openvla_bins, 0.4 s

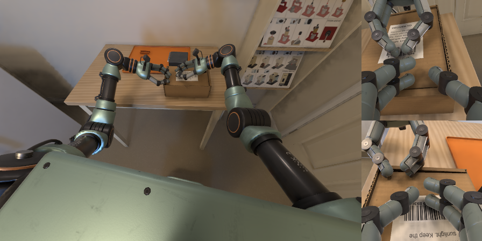R -10 -243 618, -90 14 41, 5 -91 41, 5, tips 0 -12 145, 12 10 146, -12 11 147. L -68 -214 604, 89 18 41, -5 95 -31, 15, tips 0 17 145, 12 -15 147, -12 -16 147. Base. Head 12 58. Camera 498, 0 -53 -85

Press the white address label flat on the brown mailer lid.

156 120 133 136 130 127 14 128 128 128 128 128 128 128 127 127 128 128 128 128 128 128 30 128 128 128 128 128 128 128 128 128 128 128 128 128 128
